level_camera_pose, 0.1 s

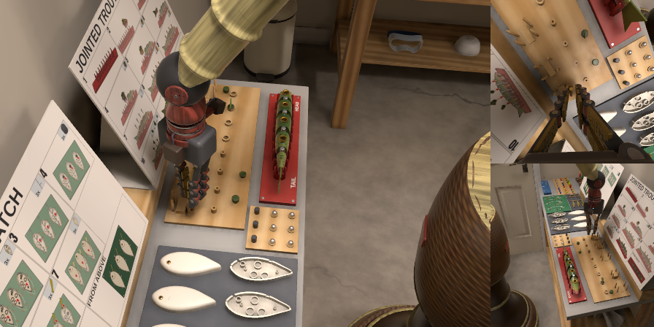R -85 784 604, -1 100 -1, 83 1 -56, 15. Base. Camera 852, 2 76 65, 100 -2 0
R479696401499600499583501444015 B500500500

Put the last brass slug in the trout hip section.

R478699400498600500583502444015
